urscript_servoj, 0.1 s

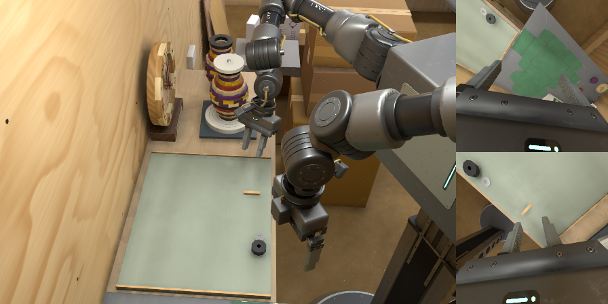R joints 104 81 -123 144 -62 -22 -65, 325 -389 170, 24 14 -96, 50 -86 0, 38. L joints 146 0 -135 110 -31 39 -161, 452 58 396, 0 0 -100, 0 100 0, 110. Torso joints 914. Base. Camera 741 461 1091, -26 -66 -70, -93 37 0
servoj([1.8155, 1.4173, -2.1533, 2.5081, -1.0738, -0.3845, -1.1302]) # right
rq_move(166) # right
servoj([2.5396, -0.0071, -2.3618, 1.9227, -0.5348, 0.6858, -2.8137]) # left
rq_move(0) # left
set_torso([0.914])
set_base([0.000, 0.000, 0.0000])

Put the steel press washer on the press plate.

servoj([1.9030, 1.3552, -2.2829, 2.5120, -1.0357, -0.4064, -1.0858]) # right
servoj([2.5444, -0.0086, -2.3652, 1.9228, -0.5288, 0.6894, -2.8116]) # left
set_torso([0.913])
set_base([0.000, 0.000, 0.0002])
